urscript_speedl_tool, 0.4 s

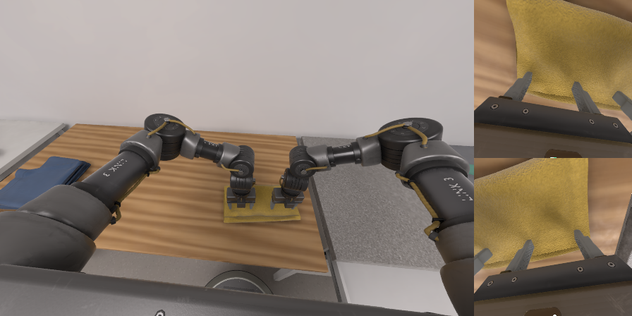R 200 658 308, 0 100 0, 100 0 1, 80. L 16 659 308, 0 100 0, 100 0 0, 79. Base. Head 5 48. Camera 827, 0 74 67, 100 0 0

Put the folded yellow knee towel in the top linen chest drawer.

speedl(in_tool([0.102, 0.005, -0.003, 0.00, 0.01, 0.00]), a=5) # right
rq_move(69) # right
speedl(in_tool([0.096, 0.001, -0.005, 0.00, 0.00, 0.00]), a=5) # left
rq_move(48) # left
set_base([0.000, 0.000, 0.000])
set_head([0.00, 0.00])
